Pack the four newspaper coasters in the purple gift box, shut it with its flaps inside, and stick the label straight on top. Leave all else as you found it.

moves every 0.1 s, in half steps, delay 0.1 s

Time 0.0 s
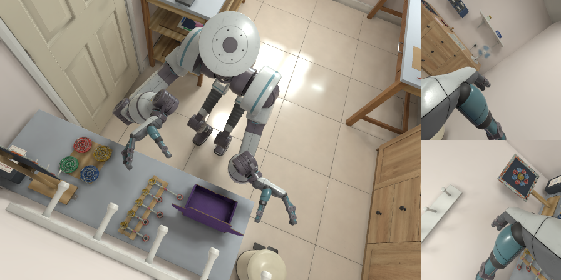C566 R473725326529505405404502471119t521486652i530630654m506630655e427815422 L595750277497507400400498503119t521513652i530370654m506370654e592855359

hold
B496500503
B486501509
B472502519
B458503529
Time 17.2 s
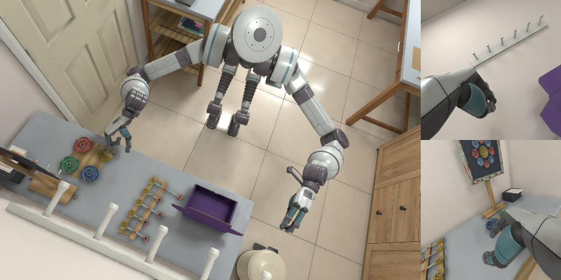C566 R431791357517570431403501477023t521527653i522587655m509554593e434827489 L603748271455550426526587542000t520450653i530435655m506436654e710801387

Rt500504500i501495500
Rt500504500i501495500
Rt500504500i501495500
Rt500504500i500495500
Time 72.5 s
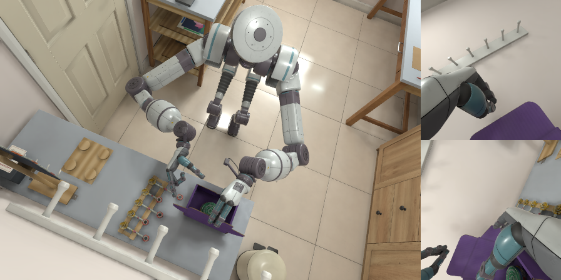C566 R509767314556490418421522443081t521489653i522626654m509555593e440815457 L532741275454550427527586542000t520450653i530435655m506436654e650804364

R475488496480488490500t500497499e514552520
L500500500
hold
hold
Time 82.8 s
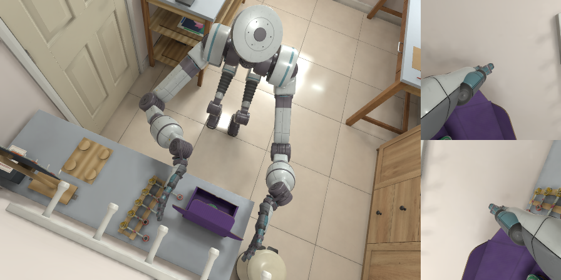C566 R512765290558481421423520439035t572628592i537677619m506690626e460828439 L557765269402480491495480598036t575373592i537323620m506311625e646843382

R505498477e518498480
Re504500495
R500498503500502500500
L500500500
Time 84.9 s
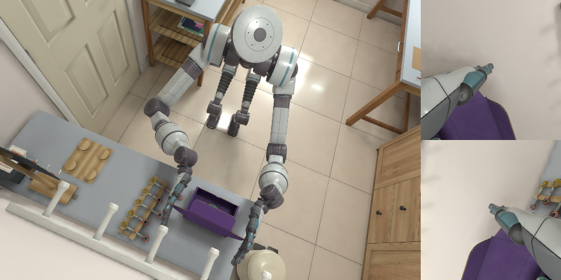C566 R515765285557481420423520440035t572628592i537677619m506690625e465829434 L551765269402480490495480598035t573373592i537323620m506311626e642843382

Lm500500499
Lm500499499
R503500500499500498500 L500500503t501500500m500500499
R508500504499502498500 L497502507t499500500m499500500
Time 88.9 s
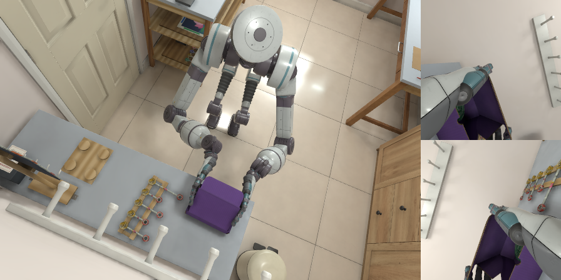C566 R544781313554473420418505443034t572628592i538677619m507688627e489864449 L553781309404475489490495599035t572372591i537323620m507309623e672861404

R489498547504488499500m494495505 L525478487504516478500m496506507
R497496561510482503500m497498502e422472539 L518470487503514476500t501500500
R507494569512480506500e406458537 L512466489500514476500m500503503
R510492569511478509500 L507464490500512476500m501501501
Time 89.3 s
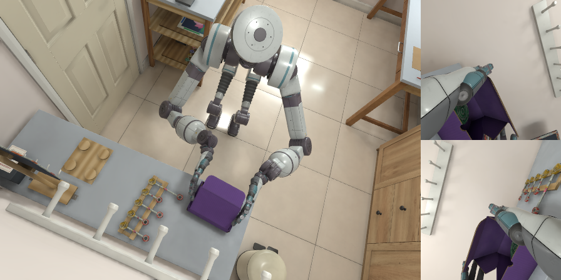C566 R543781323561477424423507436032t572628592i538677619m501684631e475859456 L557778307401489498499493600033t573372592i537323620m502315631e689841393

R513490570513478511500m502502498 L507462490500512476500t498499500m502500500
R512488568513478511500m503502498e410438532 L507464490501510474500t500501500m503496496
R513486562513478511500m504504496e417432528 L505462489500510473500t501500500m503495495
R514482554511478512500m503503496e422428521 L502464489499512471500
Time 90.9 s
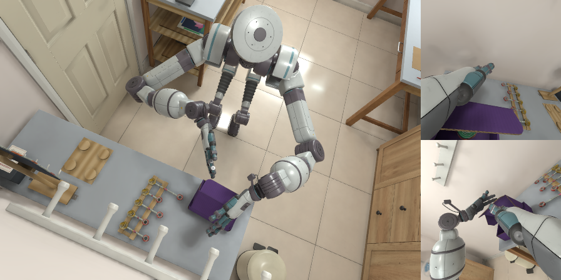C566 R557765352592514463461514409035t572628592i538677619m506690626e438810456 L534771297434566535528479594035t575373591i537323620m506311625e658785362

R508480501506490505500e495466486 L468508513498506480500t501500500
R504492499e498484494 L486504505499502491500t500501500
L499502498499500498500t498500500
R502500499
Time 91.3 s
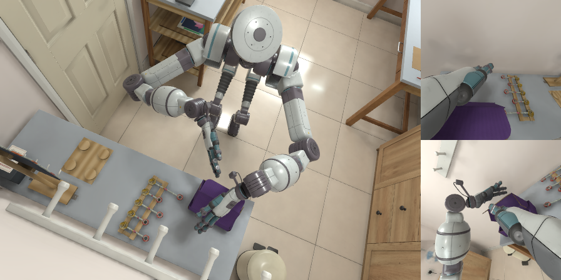C566 R559762352593518469466516407035t572628592i538677619m506690626e438805455 L529773299445574538530475592035t574373591i537323620m506311625e652780361

hold
hold
R515500507 L523516525500506500500
R529502513 L542536549500512500500
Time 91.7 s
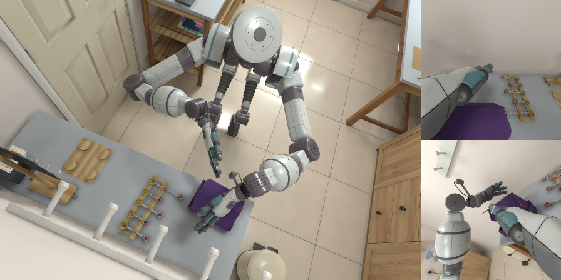C566 R559762352593518469466516407035t572628592i538677619m506690626e438805454 L529773300445574537530476592035t572372591i537323620m506311625e654781361

R539502517 L546562551500512500500
R539502517 L532576538502506499500
R536502516 L516590526503504498500e542550514
R533504511 L508596519
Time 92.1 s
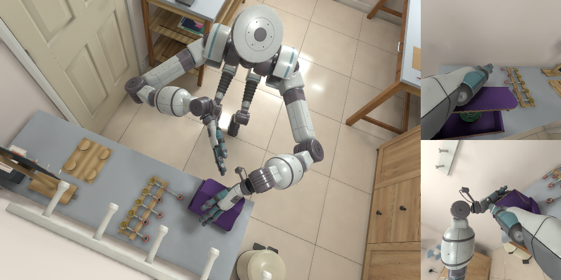C566 R567762356593518469466516407035t572628592i538677619m506690626e441807450 L537784309448575540535476591035t572372591i537323620m506311625e665791364

R518518487 L506572508507500500500
R505530469500502500500 L502538503509500499500
R500544463500508500500e515528494 L500518500508500497500
R505548469500512500500e522536489 L497516500508500497500
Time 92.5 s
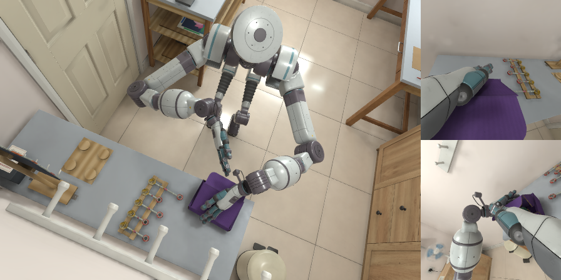C566 R570766353593518468465516408035t572628592i538677619m506690626e444811447 L538796311449574544535472589035t572372591i537323620m506311625e666795365

R507554475500510500500e518538497 L500512500
R500552480e509536509 Lm500500501
R490546480e502526516 Lm499501502
R488540479m498500499e499520516 Lm499501502
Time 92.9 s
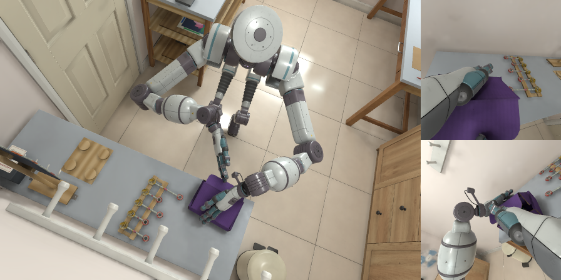C566 R570776348591518463460515410035t572628592i538677619m508689626e447818448 L538798311450574545535470589036t572372591i537323620m507309624e666796365

R485536476e499514513
R486532473m496501498e500512510 Lm498502502
R482524468m496501499e499506506 Lm498501501
R481518467m496501499e498500501 Lm498502502
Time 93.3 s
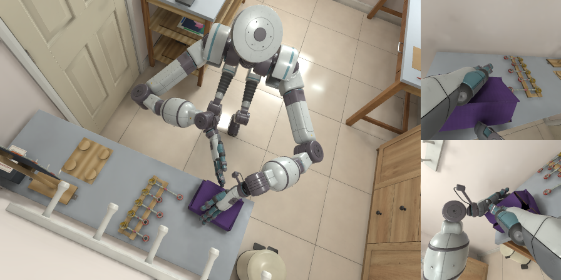C566 R568782344591518463460515410034t572628592i538677619m508688627e447820450 L538798311450574545535470589036t572372591i537323620m507309624e666796365

R485510476m496501499e498498501 Lm498503503
Rm497502498e500498500 Lm497504504
Rm498503497
Rm498504496 Lm498502503
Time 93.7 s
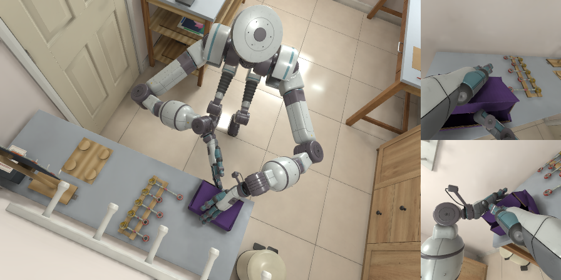C566 R566784340591518463460515410033t572628592i538677619m505687629e446820450 L538798311450574545535470589035t572372591i537323620m507311626e666796365

Rm499505495 Lm498503503
R501508502m499506494 L501510502495500503500m498503503
R504520509m499505493 L502524506481500511500
R508524514m500505494 L503530508474498516500m498502503
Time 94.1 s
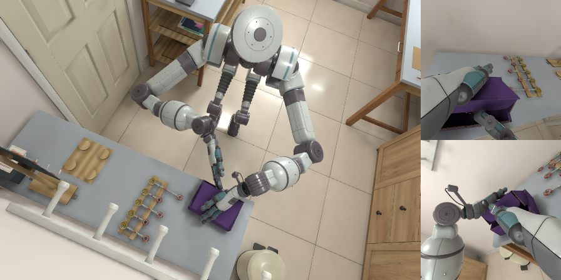C566 R566785340591518463460516410035t572628592i538677619m505689627e447821451 L538799311449575543536473589035t572372591i537323620m506312627e668798366

R508512514 L505528507474498516500m498501502
R505500514 L502522506479498515500
R504496512m502503495 L501522504480498514500
R503496510m503502496 L500518503487498512500m500501501
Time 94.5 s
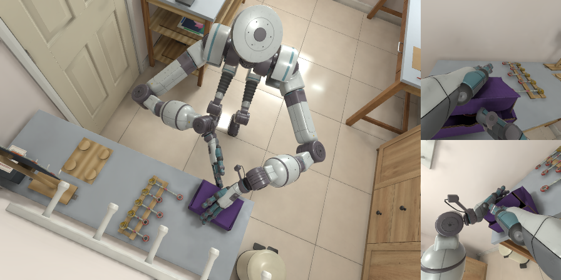C566 R567788344591518463460517410036t572628592i538677619m504692624e447823452 L538804311442576527538496593035t572372591i537323620m505311627e675805370

L500510500493500507500
Rm503502496
Rm503504494
Rm504504493 Lm501500500
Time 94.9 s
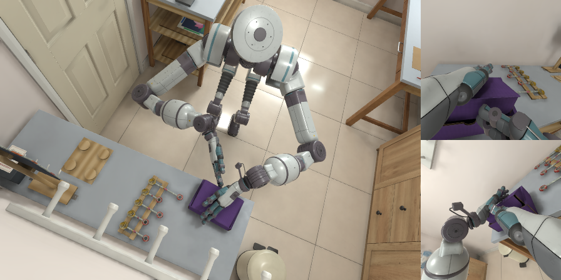C566 R567787344591518463460517410034t572628592i538677619m505689628e447823452 L538805311440576525538500592035t572372591i537323620m505311627e677807371

Rm503505492
R500496507m503505492 L500504500501498504500
R494494536m503505491e482494523 L499504498496498505500m501500500
R483492562m503506490e467490546 L499504496493498507500
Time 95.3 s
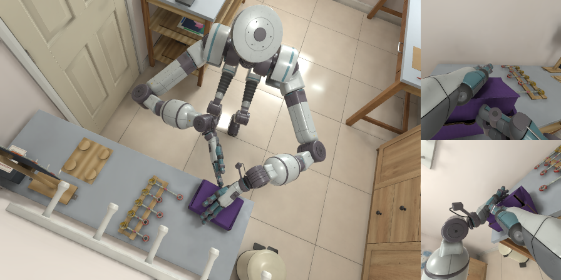C566 R567787346591518463460517410035t572628592i538677619m507689627e446823454 L538805311439576524538500593035t572372591i537323620m506311627e677808371

R460490568m500504493e453480568 L499504496490500507500m500499499
R441490559m498498503e448470582 L499506498490500510500
R431494552e443462592 L499512498488500511500
R427494549m499496506e446458597 L499514498488500511500e518518512
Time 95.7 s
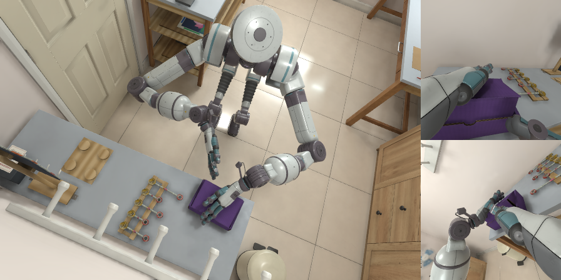C566 R558786358591518462459516410037t572628592i538677619m507693621e436818469 L537806310436575519537508592035t572372591i537323620m506310626e679811373

R427492549m499498503e449454600 L499510498487500509500
R434492545500500500500e457452595 L500508500489500508500
R458496527 L500506500492500506500
hold
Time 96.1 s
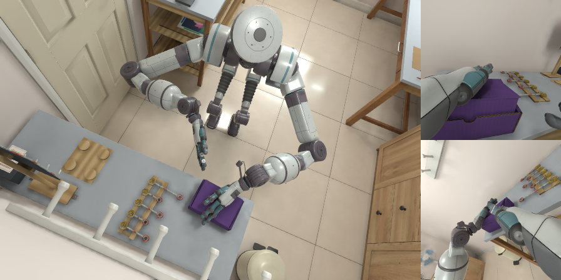C566 R544784368591518462459516410035t572628592i538678619m506690625e427810486 L537808310433573513537518591035t572372591i537323620m506310626e682813375

hold
hold
hold
Rt506497501i499497503m500497503
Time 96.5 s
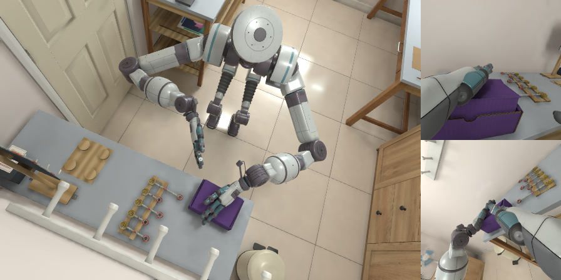C566 R544784368591518462460516410035t572628592i538677619m506690625e427810486 L537808310433573512537519591035t572372591i537323620m506310626e682813375

Rt523477513i494486514m499472521
Rt526443536i489474523m499407525
Rt499410553i488465525m502376481
Rt446392549i490467519m503404444
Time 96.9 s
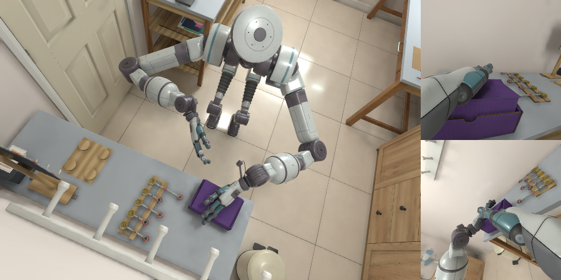C566 R544784368591518462460516410028t598575627i527652642m505593648e427810486 L537808310433573512537519591035t572372591i537323620m506310626e682813375

Rt430415526i495478510m504461446
Rt444450504i498489504
Rt478478496m500499493
Rt489491497
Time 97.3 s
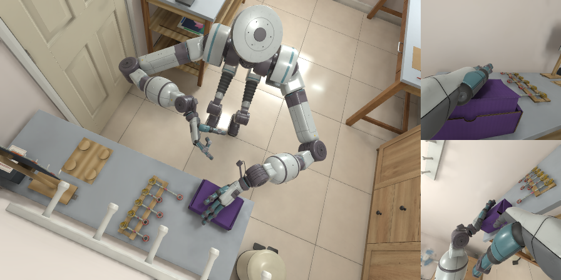C566 R544784368591518462460516410082t527490653i522629652m509554594e427810486 L537808310433573512537519591035t572372591i537323620m506310626e682813375

Rm500500499
Re506518498
Re514542495
Re523560494
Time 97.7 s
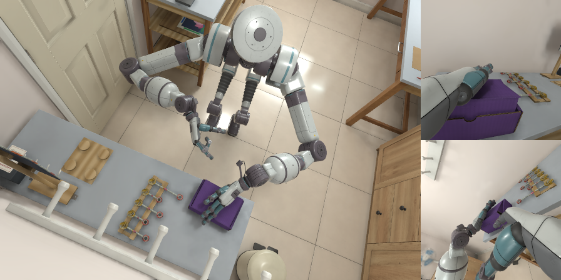C566 R544784368591518462460516410085t522486652i522629652m509554593e428813486 L537808310432573512537519591035t572372591i537323620m506310626e682813375

R500502500e526564491
Re530566491
Re535570487
Re540570487
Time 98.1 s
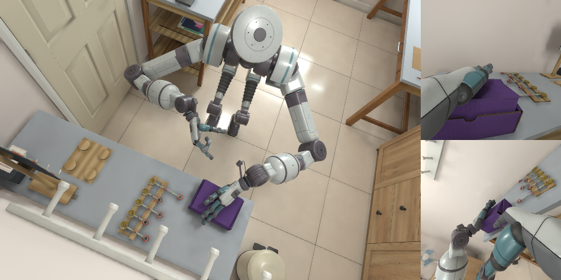C566 R544784368591518462460516410085t522486652i522629652m509554593e434826484 L537808310432573512537519591035t572372591i537323620m506310626e682813375

Re544572486
Re547572484
Re553572482
Re557572479
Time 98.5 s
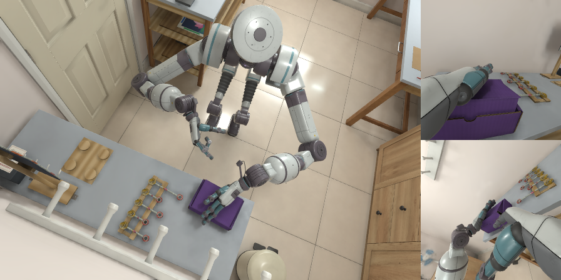C566 R544784368591518462460516410085t522486652i522629652m509554593e443840481 L537808310432573512537519591035t572372591i537323620m506310626e682813375

Re561570479
Re566570475 L500502500
Re572568473
Re576566473
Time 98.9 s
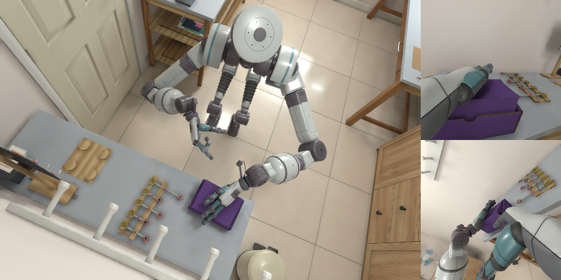C566 R544784368591518462460516410085t522486652i522629652m509554593e456854477 L537808310432573512537519591035t572372591i537323620m506310626e682813375

Re580562470
Re580556470
Re555536480
hold
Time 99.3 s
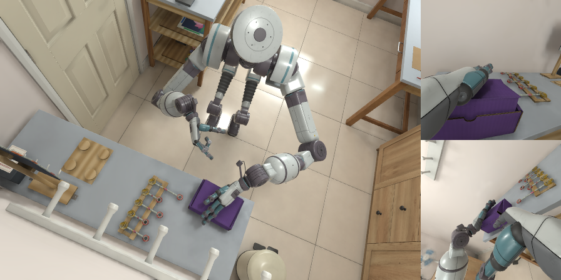C566 R544784368591518462460516410085t522486652i522629652m509554593e471865472 L537808310433573512537519591035t572372591i537323620m506310626e682813375

hold
hold
hold
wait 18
R456498500499498508500t500506502i500495502 L500506500493498505500
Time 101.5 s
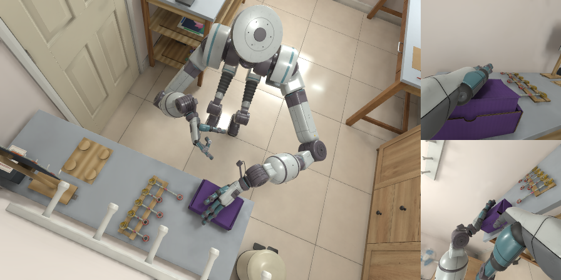C566 R544784368591518462459516410085t522486652i522629652m509554593e471865472 L537808310432573512537519591035t572372591i537323620m506310626e682813375

R412494501497496520500t500509501i500488502 L501512502489498508500
R385492501496496525500t500512501i500486502 L500516503485496510500
R387494500493498525500t500511500i500487500 L500514503485498510500
R391496499493500525500t500511500i500490500 L500516500485498510500
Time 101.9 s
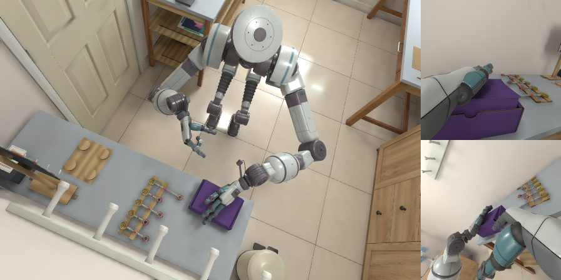C566 R527784368589528463460509409067t522497653i522616655m509554593e457856479 L537810310429570506534527590035t572372591i537323620m506310626e684818378

R392496501493500522500t500511500i500490500 L500516497484498509500
R394496502493500522500t500511500i500490500e457466540 L498516497484500509500
R395498501493500522500t500511500i500489500e465470537 L498510497485500510500
R395498501493502522500t500511500i500489500e468472535 L499490498491500509500
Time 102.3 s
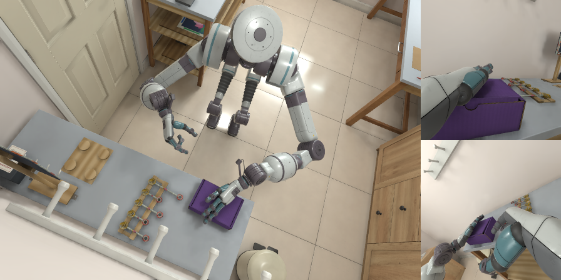C566 R505783367583540462459498409047t522511653i522602655m509554593e448849488 L537812309426567498533539586035t572372591i537323620m506310626e685823380

R395496501492502520500t499510500i500489500 L502468499495500503500
R395496504492502520500t500509500i501489500 L506466498497504500500
R395496504491504521500t500509500i501490500 L513480493497510495500
R396498503491504521500t500509500i500495500 L517492490498514494500
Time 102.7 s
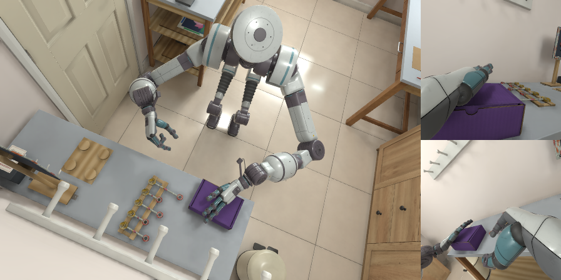C566 R484783367577549459460487409028t521523653i522588655m509554593e442843495 L537808309425566497534542584035t572372591i537323620m506310626e686820379

R395500504491506521500t500499500 L519492492498514494500e522452489
R392500503490506520500t501503499i501494499m500500498 L517492493497514492500
R390498505490506520500t500502500i500498500m499500500 L519492492497512492500
R390498505490508520500t500505500m500500501 L519492492499512491500
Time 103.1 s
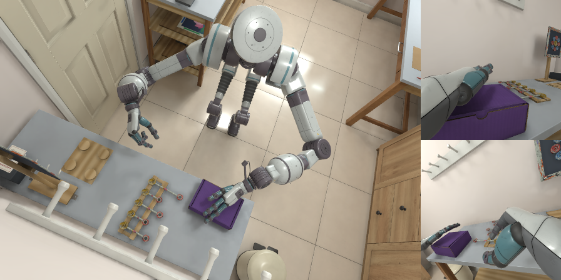C566 R462783368567556452459474412020t522528653i523582654m509554592e439840500 L541807307428570503544542580035t572372591i537323620m506310626e690811378

R391500506490508520500t500504500m500500501e493492515 L520494490500512493500
R393502505490510520500t500502500i500497500e495494511 L522492489498514494500
R393502505490510520500i500501500e496494508 L520494490498514494500
R391500506490512520500t500501500i500501500 L522492489497514492500
